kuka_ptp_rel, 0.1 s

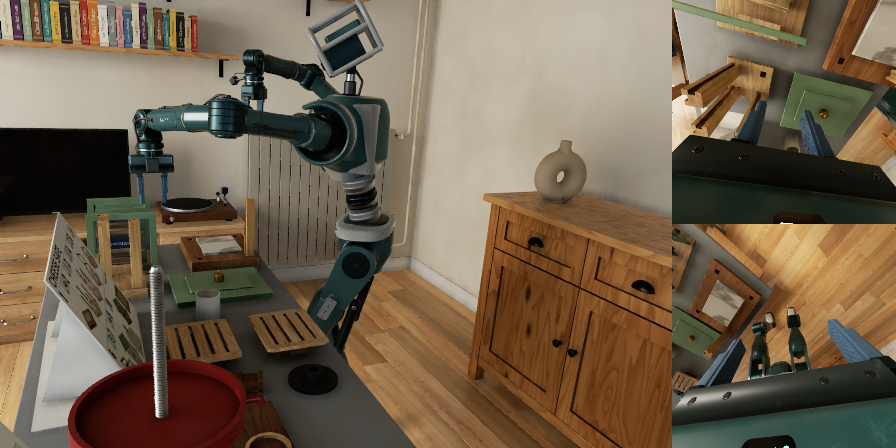R joints 123 36 -95 103 -61 98 -112, 397 -126 421, 0 0 -100, 0 -100 0, 110. L joints 109 62 -114 90 98 -87 -26, 472 390 240, -5 6 -100, -79 -61 1, 46. Torso joints 441. Base. Camera -329 1637 593, 22 -94 -27, -97 -24 6

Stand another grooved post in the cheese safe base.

L: PTP_REL {A1 -1.35, A2 -1.34, A3 0.69, A4 -5.98, A5 0.64, A6 0.44, A7 -4.51}
